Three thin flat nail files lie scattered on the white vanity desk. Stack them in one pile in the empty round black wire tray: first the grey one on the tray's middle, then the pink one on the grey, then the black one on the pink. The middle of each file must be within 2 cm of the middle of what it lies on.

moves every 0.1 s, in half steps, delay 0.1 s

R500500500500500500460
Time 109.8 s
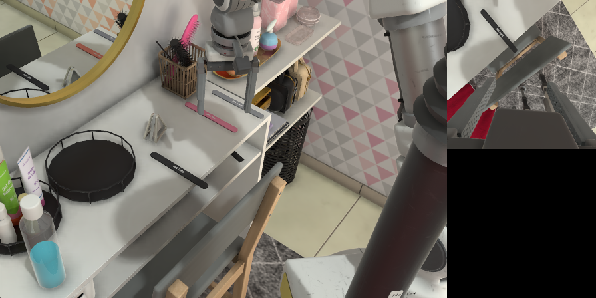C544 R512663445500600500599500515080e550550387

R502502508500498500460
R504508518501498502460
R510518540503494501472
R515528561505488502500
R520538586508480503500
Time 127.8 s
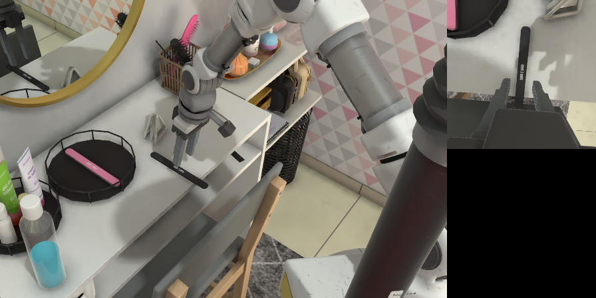C544 R492711459486599510559500580034e535580414

R489542510
R487552510
R492548506
R496534502
hold
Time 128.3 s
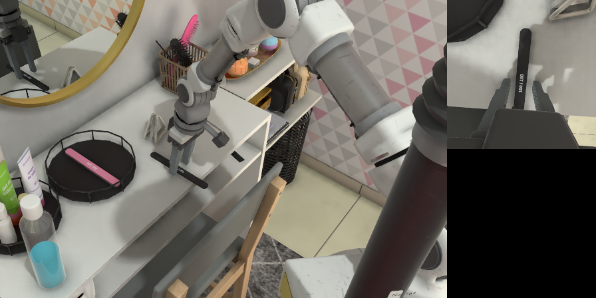C544 R490721461486599510559500580034e532589417

hold
R499500503
R500500500500500500466
R500500500
hold
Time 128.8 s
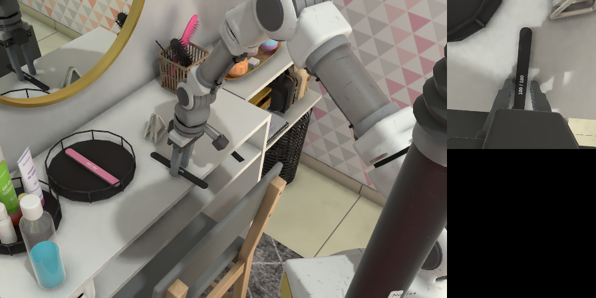C544 R490722461486599510559500580018e532590417

hold
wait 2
R500488500
R496470502
R487442500
R472422497
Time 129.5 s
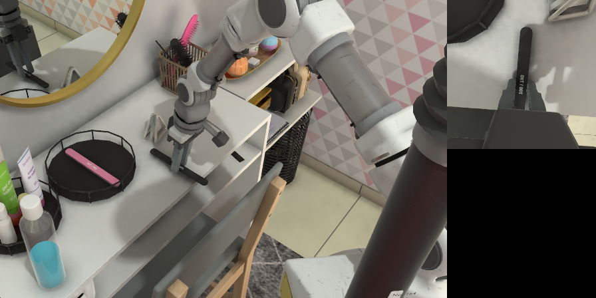C544 R488714461486599510559500580017e532586415

R442420494
R413436494
R390462492
R383484491
R379500490
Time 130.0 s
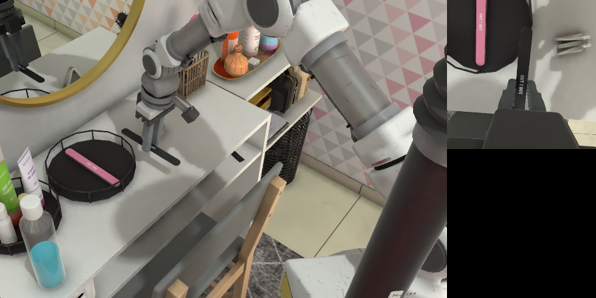C544 R465703459487599510559500580017e524585408

R377506491
R386512492
R399518492
R429522495
R460522499
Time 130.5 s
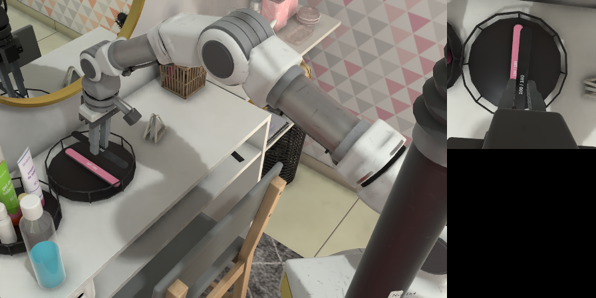C544 R443706457487599510559500580017e511604405

R485514500
R496506500
hold
hold
hold
R500510500
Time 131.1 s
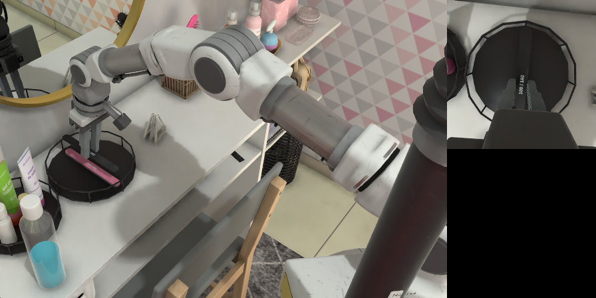C544 R441708457486599510559500580017e510607405

R500522500
R500538500
R500544500
R500542500
R500528500501500502517
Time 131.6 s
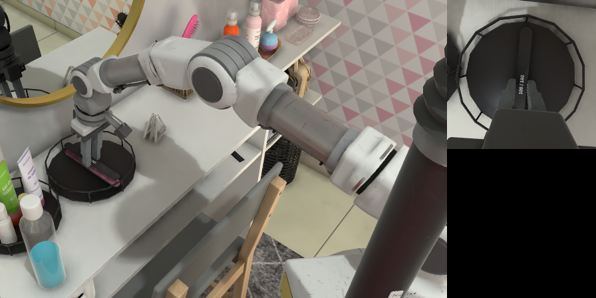C544 R441716457486599510559500580017e509613405

R500514500
hold
hold
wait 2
R500488500
R500470500500500500540
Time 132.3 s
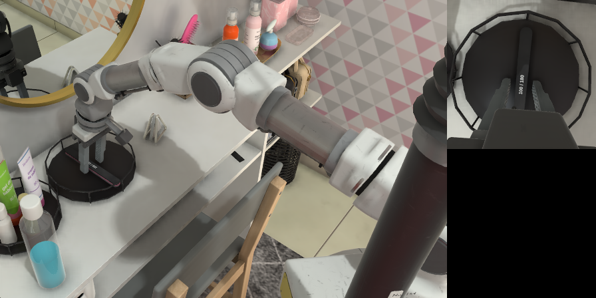C544 R441718457486598510559500580034e509613405

R500440500500500500540
R505418497500500500539
R516400488
R532394474
R545406464
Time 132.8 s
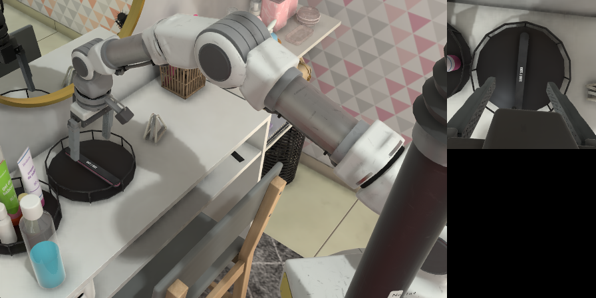C544 R444698455485598511559500580080e513595403

R551424458499500498500
R544450466
R529470478
R515486489
hold
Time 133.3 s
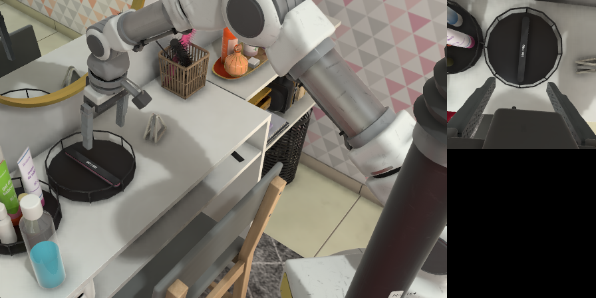C544 R453686448486598511559500580080e520579397

hold
hold
hold
hold
hold
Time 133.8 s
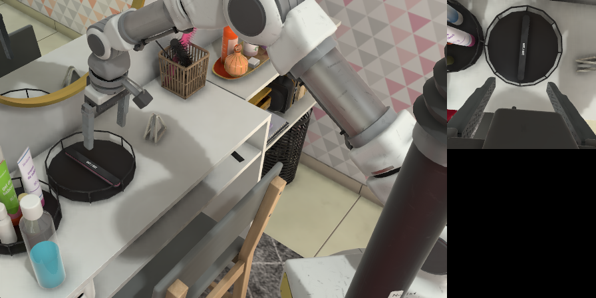C544 R453686448486598510559500580080e520579397

hold
hold
hold
hold
hold
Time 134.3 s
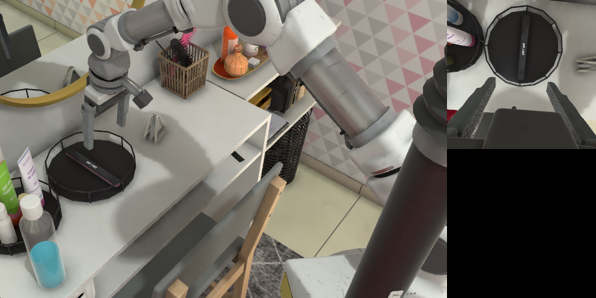C544 R453686448486599510559500580080e520579397

done
